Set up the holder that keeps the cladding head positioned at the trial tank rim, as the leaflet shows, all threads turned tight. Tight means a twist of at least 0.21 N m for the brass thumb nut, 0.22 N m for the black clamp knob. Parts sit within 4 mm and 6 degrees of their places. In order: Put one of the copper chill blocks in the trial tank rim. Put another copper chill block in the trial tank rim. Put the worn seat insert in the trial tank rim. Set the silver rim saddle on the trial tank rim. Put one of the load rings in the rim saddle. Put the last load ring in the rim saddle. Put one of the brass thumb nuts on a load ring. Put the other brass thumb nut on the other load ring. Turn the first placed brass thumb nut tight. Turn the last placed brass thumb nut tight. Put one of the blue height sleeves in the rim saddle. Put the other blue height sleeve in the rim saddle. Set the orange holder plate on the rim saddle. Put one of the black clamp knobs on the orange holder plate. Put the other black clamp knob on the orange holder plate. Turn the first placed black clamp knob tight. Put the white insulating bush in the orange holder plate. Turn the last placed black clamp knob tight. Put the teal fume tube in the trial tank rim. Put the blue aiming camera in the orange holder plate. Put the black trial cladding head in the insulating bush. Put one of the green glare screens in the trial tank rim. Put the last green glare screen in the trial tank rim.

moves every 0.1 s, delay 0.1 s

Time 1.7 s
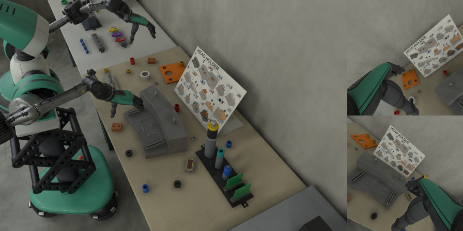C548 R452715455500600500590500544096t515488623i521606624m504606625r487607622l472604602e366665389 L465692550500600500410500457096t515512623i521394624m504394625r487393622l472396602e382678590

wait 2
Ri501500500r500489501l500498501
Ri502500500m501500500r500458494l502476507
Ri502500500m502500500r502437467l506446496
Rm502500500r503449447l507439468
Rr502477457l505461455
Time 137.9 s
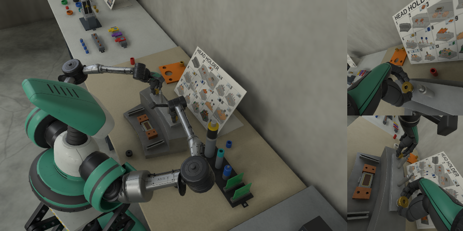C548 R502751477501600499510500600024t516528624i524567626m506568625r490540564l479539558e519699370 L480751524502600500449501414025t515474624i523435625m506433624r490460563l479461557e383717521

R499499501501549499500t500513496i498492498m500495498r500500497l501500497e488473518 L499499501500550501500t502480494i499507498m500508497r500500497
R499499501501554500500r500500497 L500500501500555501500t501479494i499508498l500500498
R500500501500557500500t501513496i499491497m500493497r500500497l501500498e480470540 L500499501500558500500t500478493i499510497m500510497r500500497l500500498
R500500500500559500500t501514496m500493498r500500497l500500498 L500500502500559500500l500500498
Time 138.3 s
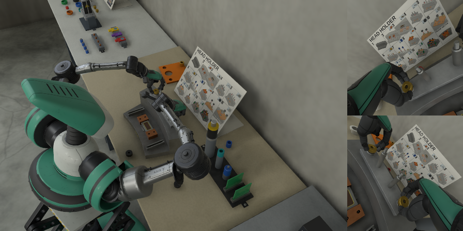C548 R501751477501600500573499569024t515529624i524567626m506569625r490540561l479539555e514689381 L480751524500600500405500470024t516473624i524435625m506434624r490460560l479460554e373721522

R500499500500560500500e473479551 L500500502500560499500t499479494i499509498m499509498r500499497l500499498
R500499500500560500500t501516496i498490498r500501497l500500498 L501499502500561499500
R500499500500556499500t501511497i498493498m500495498r500500498e474494546 L501499502500557499500t499486496i499506498m500505498
R499500499500538499500t500503499i499498499m500498499r500500501l501500500 L501499501499540499500t499496499i499502499m501502499r500501501l500501500
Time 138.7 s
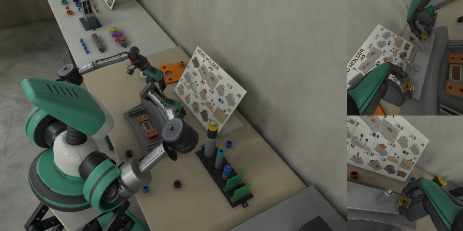C548 R502751478502600500600498494024t515529624i525567626m507569625r490540558l479539553e504683401 L480751524500600501412500548024t518473624i525434625m506434625r491459558l479459552e381726522

R499500499500514500500t500499500i500501500m500501500l500500501 L501499501499515499500t499501500i500500499m501499500l500501501
R500499498500480500500t500498500i500501500m500501500 L501499500500481500500t498502500i500499500m500498500e486495502
R500499498499455500500t500498500i500502500m500502500l500500501 L500499500500456500500t499502500i500499500m500498500
R499499498499443500500t500498500i500502500m500503500e525505452 L499499498499444500500t499502500i499499500m500497500
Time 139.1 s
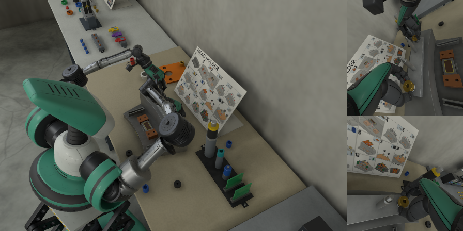C548 R502751477502600500600498508029t515526624i525569626m507571625r490540560l478539554e506684398 L480751524500600501406500535029t517476624i525432625m507432625r491460559l478460553e378725522

R500499499500442500500t500497500i500503500 L500499498499443499500t500503500i499498500m500497500
R500499499500442501500m499500500e525518449 L501499498499443499500t500502500
R500500499500441501500t500497500m500499500r500500501l501500501 L501500499499443499500i500498500m500498500r500500502l500500502
R501499499501442500500t500504500i499494500m500495500r500500506l500500505 L501499499499443500500t498494500i500503500m500504500r499500507l501501506
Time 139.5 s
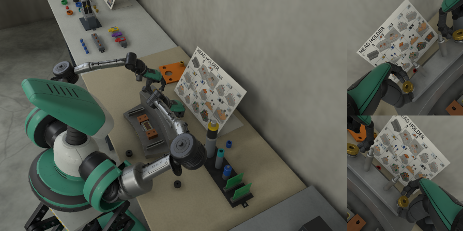C548 R501751477501600499564500577034t515523624i525572626m506573625r490540560l479539555e515690379 L480751524501600500409501458033t517478624i524430625m507429625r491460559l478460554e373719522

R501500499501444500500i499494500e515528469 L501500500500445500500t498495500e529487497
R502499500501449500500i499494500m500498500 L501499500500450500500t499495500
R501499501502464500500t500501499i500498499m500498499 L500499500500465501500t500498499i500498500m500499500
R501499501502481501500t500510497i499493498m499494498r500500499l501500499 L500499500500481501500t501488497i499502499m500504498r500499499l500500499
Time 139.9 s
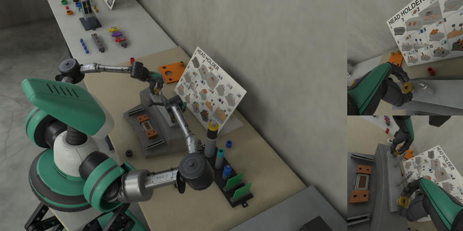C548 R502751477502600499503501600027t516526624i524568626m507570625r490540566l478539559e520700371 L480751524502600500453501412028t514476625i524433625m507432625r490460566l479461559e384716521

R500498500t501521494i499489497m499490497r500500497l501500497 Lt502479494i499508498m499509497r500500497l500500498
R500498500501498500500t502528490i498487496m499488495 L500499500500498501500t504470490i498513497m499513495l501500497
Rt501520494i499491497m500492497r500500497l501500497 Lt504470489r500500497
Rt500516495i499492498m500493498r500500497l501501498 Lt504471490m500512495r500500497l501499497
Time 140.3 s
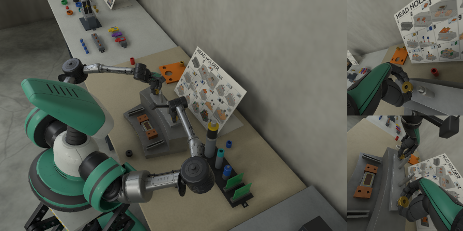C548 R502751477502600500497500600023t516528624i524566625m506568624r490540563l479539556e520701370 L480751524502600501459501409024t514473624i523435624m506434624r490460563l479461557e386715520

Rt500518495l501501498 Lt504474491i499509497m500511496
R500499501500510500500t500516495i498493498r500500497l500500498 L500499501500510500500t503477493i499508498m500510497r500500497l500500498
R500499501500528500500l500500498e493483505 L500500501500528500500t503479494i499506498m500509497r500499497l500500498e477504504
R499499501500543500500t500517495i498492498m500493497r500501497l500500498 L500500501500543501500t502482495i499505499m500507498l500500498
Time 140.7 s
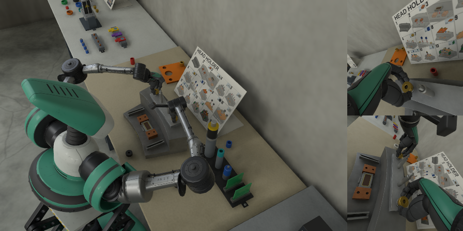C548 R501751477501600500513500599024t516528624i524566625m506568625r490540559l479540554e519698370 L480751524501600501445501416024t515473624i523435625m506434625r490460559l479460554e382716521

R499499501500552500500l500501498 L500500501500552501500t502484496i500504499m500506498r500499498l500499498
R500500501500556500500t500516495e483471534 L500500501500557500500t500486496i500504499m500505498r500499498
R500500500500557500500m500492497r499501499l500501499 L500500501499558500500l500499499
R500499500500557499500e475475547 L500500502500557500500r500499499l500499499
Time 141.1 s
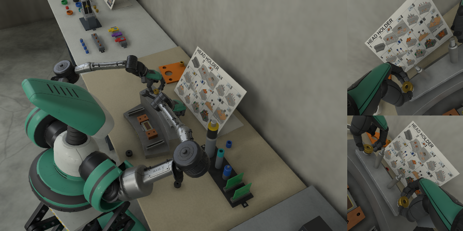C548 R501751477501600500577499564024t515528624i524567625m506569625r490541557l479541552e513688382 L480751524500600500403500476024t516473624i524434625m506434625r490459557l478459552e373721522

R500500500500557499500 L501500502500558500500t499484496i499506499m500507498r500499499
R500500500500559499500t501516495m500491497r500501499l500501499e472488550 L501500501500560499500t498482495
R500500499500553500500t501510497i499495498m500495498 L501500501499554499500t498489498i499504499m500504499
R499499499500534500500t500502500i500499500m500499500r500500501l500499500 L501500501499535499500t499498500i500501500m500501500
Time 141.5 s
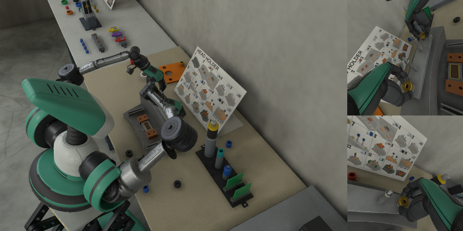C548 R502751478502600501600498491024t515529624i524567625m506569625r490542556l478542551e504683401 L480751524500600501414500551024t517473624i524434625m507434625r490458556l478459551e382725522

R499499498500507500500t500499500i500501500m500501500r500499501l500499501 L501500500499508500500t500501500i500499500m500499500r500501500
R500500498499474500500t499498500i500501500m500501500e510498480 L501500500500475500500t499502500i500499500m500498500e481495502
R500500498499451500500t499498500i499501500m500502500 L500499499500453500500t499502500i500498500m500497500
R500499498500442501500t500497500i500502500m500503500e526507450 L499498498499444499500t500502500i500498500m500497500
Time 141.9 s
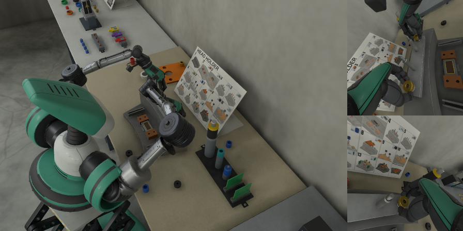C548 R502751477502600500599498512029t515526624i524569625m506571625r490541557l478541552e506683397 L480751524500600501405500531029t516476625i524432625m507432625r490459556l478459551e378724522

R500499498500442501500 L500499497499443499500t500502500i500497500m500497500
R500499499500442500500t500498500i500502500m500500499 L501500499499443499500i500498500r500500502l500501501
R500500500500441500500t500500501i500498499m500499500r500499505l501499505e522526454 L501499499500443499500t499497499i500501500m500501500r500501509l501502508e508484498
R500499500501442500500t500504501i500494500m500496501r500499509l501498508 L501499500500444500500t499494500i500505500m500504500r500501510l501502508
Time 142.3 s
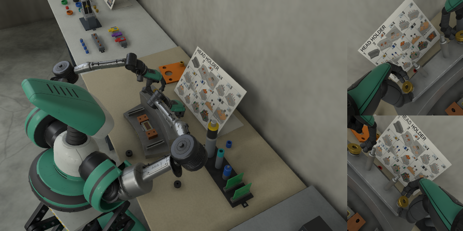C548 R501751477502600499562500579033t515524624i524571625m506572625r490541558l478540553e515690378 L480752524501600500411501455033t516477625i524429625m507430625r490459559l478460553e374719522

R501499499501446500500t500504500i500495500 L500498499500447500500
R502499499502452501500t500504500i500496500m500495500e511524481 L501499499500453500500t500499500i499500500m500499500l500500502e533487495
R502499500502467501500i499498499m500499499 L501499500500468500500t501492498i499502499m500502499r500500499
R501499500502486500500t500510498i499495499m500496499r500500499l500500499 L500499500500487501500t501486496i499505499m499506498r500500497l500500497
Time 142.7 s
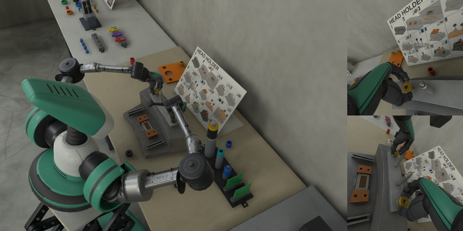C548 R502751477501600499503501600026t515526625i524567626m506568625r490540566l479539560e519699370 L481751524502600501454501411028t515476625i523433625m507432625r490460566l479461559e384714521

R499499500501514500500t501517495i499492498m500494498r500500497l501500497 L499500501500514501500t502478494i499509498m499509497
R498499500500536500500t500513496i499493498m500496498 L499500501500536501500t503476492i499508497m499510496r500500497l501500497
R498499501500549500500t501510497r500500497l501501497 L499500501500549501500i499509497m500511496r500500497l501499498
R499499501501554499500t502510497m500495498r500500497l501500497e484470529 L499500501500555501500t501478493m500510497l501499498e473511504
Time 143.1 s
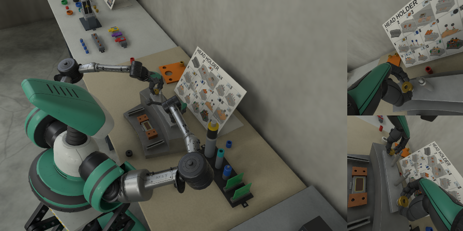C548 R502751477501600499540500592024t513529624i524567625m506569625r490540563l479539557e517694373 L480751523501600500425501434023t517473624i523435624m505434624r490460562l479461556e377717522

R499499501501556499500t503513497i498492498m500494498 L500499502500557500500r500500497l500500498
R499499501501557499500t504516496i498491498m500492498r500500497l500500498e476473545 L500499502500557499500t499478493r500500497l500500498
R499499501500557500500t503517495i498490498l500500498 L500500502500557499500t498479494i499508498m500509497l500500498
R500499500500558500500r500501497e472485551 L501500502500559499500t498481494m500508497r500499497l500499498
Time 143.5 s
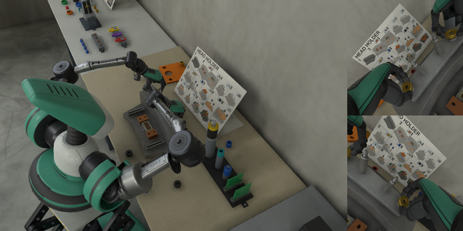C548 R502751477501600501593498537024t514529624i524567626m506568625r490540560l479539554e509684390 L480751523500600501400500506023t517473624i524435625m506434625r491460559l479460553e374722522

R500500500500558500500t502512497i499492498m500494498l500500499 L501500502500559500500t498485496i499506499m500506498r500499499
R499499500499542499500t501505499i500497499m500498499r499500500 L501499502499544499500t499494499i499502500m500502500r500500501l500500501
R499499500499520499500t499500500i500501500m500501500r500499502l500500501 Lt500501500i499500500m500499500
R500499499499487500500t499499500m500501500 L501499501499487500500t499501500i500500499m500499500
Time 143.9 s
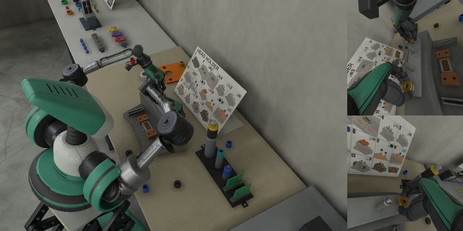C548 R502751477502600500598498480026t515528624i525568626m506569625r490540559l479539553e502683404 L480751524501600500420501560026t518474625i524433625m506434625r491460559l479460553e384724521

R500499499500459501500t500498500i499502500m500502500e516499467 L500500500500460500500t499502500i500499500m500498500
R500499499500444500500t500498500i499502500m500502500 L500499499500445500500t499502500i500499500m500497500e466489503
R499499498500442500500t500496500i500504500m500504500 L500499498499443499500t500503500i500498500m500496500
R500500499500443500500m500502500e526518450 L501499498499444499500
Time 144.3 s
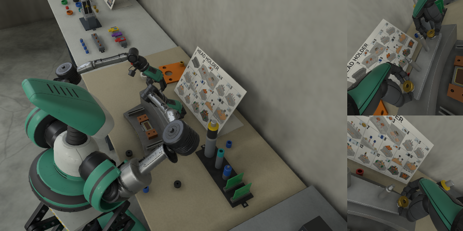C548 R501751477502600500590498543031t514525624i524571626m506572625r490539560l479539554e510685389 L480751524500600500400500500031t517477625i524432625m506431625r491460559l479460553e373721523

R501500499500442500500t500496500i500501500m500499500r500500502l500500502 L501500498499443500500t499502500i500498500m500498500r500500502l500500502
R501499499500443500500t501505500i500493500m500495500r500501506l500500506 L500499499500443500500t498494500i500504500m501504500r499500507l500501506
R501500499500446500500m500495500e516528468 L500499499500446500500t498494500
R502499500501449501500i500494500m500495500 L501499500500449500500t499494500e532485495
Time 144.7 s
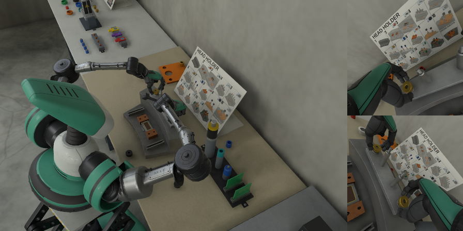C548 R502751477502600499535500594028t515526625i524569626m506570626r491540565l479539559e518695373 L480751524501600500428501431028t515476625i524433625m506432625r490460565l479461558e377716522

R501499501501461501500t500503499i499497499m500498499 L501499500500461500500t500497499i499500500m500499500
R501498501502478501500t500510497i499495498m500496498r500500498l500500498 L500499500500477501500t501488497i499503499m499504498r500500498l501500499
R500499500501504500500t500515495i499493497m500494497r500500497l501500497 L500500500500504501500t503480494i499507498m499508497r500500497l501500497
R499499500500529500500t500513496i499495498m500496498 L499500501500529501500t503477493i499509498m500510497
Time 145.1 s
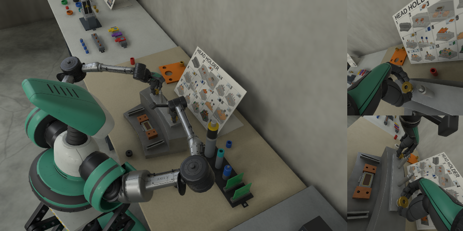C548 R502751477502600500503500600025t516528624i524567625m506568625r491540564l479539558e519699370 L480751523502600500453501411025t514474624i524435625m506433624r490460564l479461558e384713520

R498499501500545500500i499494499r500500497l501501497e489474513 L499500501500545501500t503477493i499509498m500510497r500500497l501500497
R498499501501552500500t501513496i499493498m500494498r500500497 L499500501500553500500r500500497
R499499501501556500500t503519494i499490497m500490497l500500498e481470535 L500500501500557500500t500479493m500508497l500500498
R500499501500558500500t503521493i498489496m500489496r499500497l500500498 L500500502500558500500t500480495i499507498r500500497l500500498
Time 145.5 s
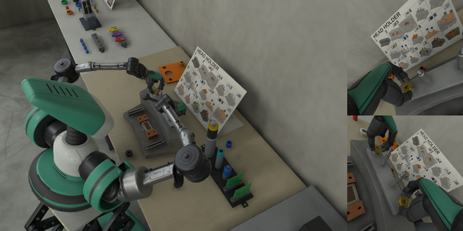C548 R501751477501600500565499576024t514529623i524567625m506569625r491540561l479540555e515689378 L480751523500600500408500461023t516473624i524436625m506434624r490460561l479461555e373718522

R500499501500557499500i498489497l500500498e474476549 L500500502500557500500t500482495m500506498l500500498
R500499500500557499500r500501497l500501498 L501500502500557499500t499483495i499506498r500499497l500499498
R500499500500558499500t504520493l500501498e472490550 L501500502500558499500t498484495i498505498m500505498l500499498
R499499500500550500500t502511497i499494498m500494498r500500499l500500499 L501500502499550499500t499492498i499503499m500503499r500500499l500500499
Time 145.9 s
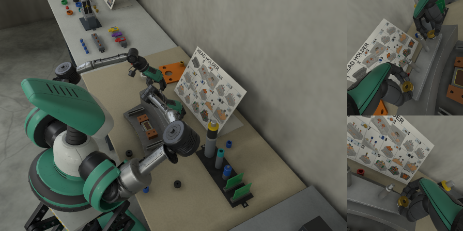C548 R502751477502600501600498506023t515529623i524567625m506568624r490541558l479541552e505682398 L480751524500600501407500537024t517473624i524435625m506434625r490459558l478460552e378723522

R499499500499531500500t499501500i500499500m500499500r500499501l500499501 L501499501499533499500t499500500i500501500m500501500r500501501l500501501
R499499499499503500500t499499500i500501500m500501500 L501499501500505500500t499501500i501500500m500499500e504498499
R500499499499471500500t499498500m500501500 L501499500500473500500t498502500i500499500m500498500e479493502
R500499499500450500500t499498500i499502500m500502500e521501459 L500499499499451500500t499501500m500497500
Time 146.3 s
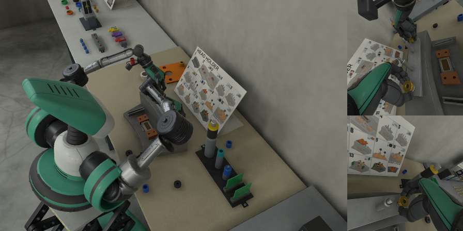C548 R502751478502600500600498495027t514527624i525569625m506570625r490540559l478540553e504682401 L480751524500600501412500547028t517476625i525432625m506433625r490460559l478461553e381723522

R500499498500443500500t499498500i500502500m500502500 L499499498499443499500t500502500i499499500m500497500
R500500498500443500500e526514450 L500499498499443499500t500504500i499496500m500496500r500500502l501500502
R500500499500443500500 L501499499499444499500t499503500
R500500499500443501500t501500501i499499500r500500506l501499506e521525457 L501499499499444500500t498498500i500501500m500500501r500499507l501500506
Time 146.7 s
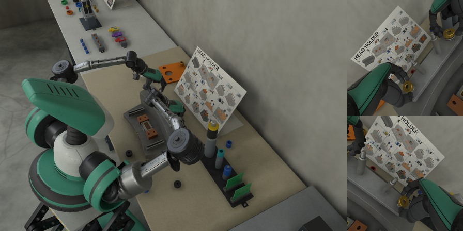C548 R501751477502600500574499567031t514525624i525571625m506572625r490540559l478540553e513687382 L480751524501600500404501472035t516479625i524429625m506429625r490461560l479461555e372718522

R501500499500445501500t501503501i499495500m500496501r500500507 L501500499499446500500t499494500i500504500m500504501l500500505
R502499500501448500500 L501499500500448500500t499494500
R502499500501454500500t501503500i500499500m500495500e511524483 L501499500500453500500t500498500i500504500m500505500e532487495
R501500500501468500500i500499499m500499499 L500499500500467501500t501494499i500501500m500501499
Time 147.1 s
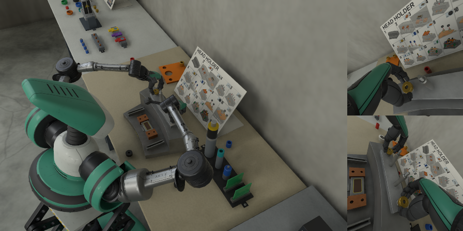C548 R502751477502600499513501599027t515526625i524568626m506569626r490540565l479539559e519698371 L480751524502600500446501416028t514476625i524433625m506433626r490460566l479461560e381713521

R501500500501483501500t501510497i499495499m500496498r500500499l500501499 L500500500500483501500t502487497i499504499m500504498r500500497l500500498
R500499501501494501500t500516495i499492498m500494497r500500497l500500498 L499500500500494501500t502480494i499506498m500507496l501500497
Rt499516495i499492498l501500497 Li499506498m500507497r500500497
Rt499513497m500495499r500500497l501500497 Lt502480494i499508498m500509497r500500497l501499497
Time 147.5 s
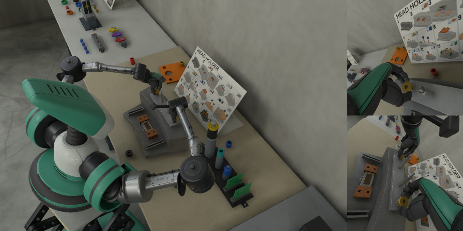C548 R502751477502600500497500600025t516528624i524567625m506568625r490540563l479539557e520700370 L480751523502600500459501409024t514473624i524435625m506433624r490460563l479461557e385712520

Rt499514496m500495499r500500497 Lr500500497
Rt500518495i499492498m500493498r500500497l500500498 Lt503480494i499509498m500510497r500500497l500500498
R500499500500511500500t500520494i499491498r500500497l500500498 L500500501500511501500r500500497l500500498
R499499500500530500500t500519494i499492498l500500498 L500500501500530501500
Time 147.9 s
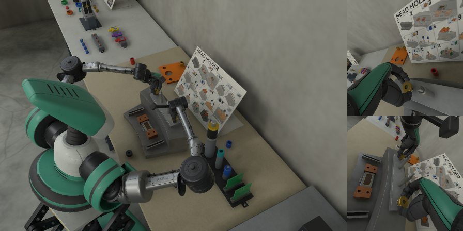C548 R502751477501600500502500600024t515528624i524566625m507568625r491540560l479539554e520700370 L480751524501600500455501411024t515473624i524436625m506434625r490460560l479460554e384712520

R499500500500544500500t500517495r500501498l500501498 L499500501500545500500t502482495i499506498m500507498r500499497l500499498
R499500500500552500500t501514496i499494498m499494498r499501498l500501498e490479524 L499500501500553500500t501483495i499505498l500499498e468512505
R499500501500556500500t502515496i499493498m499493498 L499500501500556500500t500484496m500505498
R500500501500558500500t503514496r499501499l500501499 L500500501500557500500t499485496r499499499l500499499
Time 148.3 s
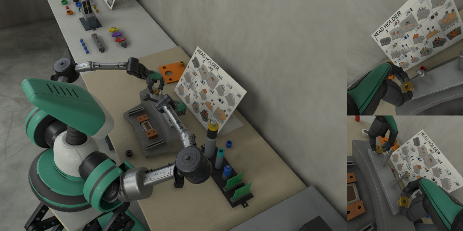C548 R501751477501600500564499577024t513529624i524567625m506569625r490541557l479540552e516692378 L480751524500600500409500459024t516473624i524435625m506434625r490459557l479459552e373717522

R500500500500557499500t503515496e478479548 L500500502500557499500
R500500500500557499500r500501499l500501499 L500500502500557499500t499484496m500506498r500499499
R500500500500557500500e472487550 L501500502500558499500
R500500500500551500500t501509498i499495499m500496499e474491542 L501500501500552499500t498490498i499505499m500504499
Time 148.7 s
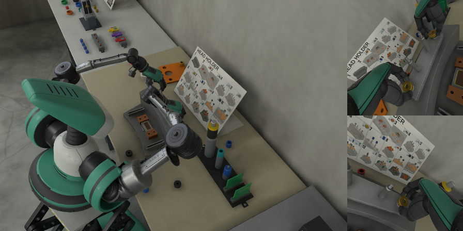C548 R502751477502600501600498508024t514529624i525567625m506569625r490542556l478541551e507685397 L480751524500600501406500535024t517473624i524434625m506434625r490458556l478459551e378722522

R499499500499533500500t500501500i500499500m500499500 L501500501499534499500t499499500i500501500m500501500
R499500499499507500500t500499500i500501500m500501500r500500501l500500501 L501500501499508500500t499501500i500499500m500499500r499500500
R500500499499474500500t500498500i500501500m500501500e510498479 L501500501500475500500t499502500m500498500
R500499499500451500500t500498500i500502500m500502500 L500500500500452500500t499502500i500499500m500497500
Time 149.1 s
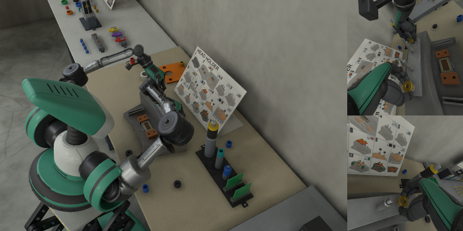C548 R502751477502600500600498493028t514527624i525569625m506570625r490541557l478541552e504684401 L480752524500600500413500549028t517476625i524432625m507433625r490458556l478459551e381723522

R499499498500443500500t500498500i500502500m500503500e525506451 L499498498500443499500t500502500i500499500m500497500e467486501
R500499498500443500500t499497500i500503500 L500498497499444499500t500503500i500497500m500497500
R501499499500443500500t500496500i499502500m500501500r500499503l500500502 L500499498499444499500
R501500500500443501500t501500500i499499500m501499500r500499504l501498505e521525455 L500501499499444500500t499499499i499500500m500500501r500501504l500501505
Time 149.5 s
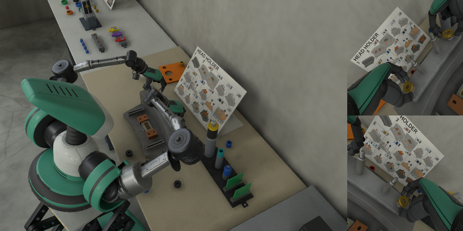C548 R501751477502600499576499565033t514523624i525571625m506573626r490541558l478541552e514689382 L480751524501600500404501474034t516478625i524430625m507429625r490458556l478459551e372718522

R501500500500445501500t501505500i499494500m501495500r500499508l501498507 L501500499500446500500t499493499i499504500m500504500r501502510l501502508e520482497
R501499500501448500500m500495500 L501499499500448500500t499494500m500505500
R501498500502452500500i500495500m500494500 L501498499500452500500t499501500i500504500m500505500
R501499500502466500500t500504499i499498499m500498499 L501499500500466501500t501497499i500500499m500501499
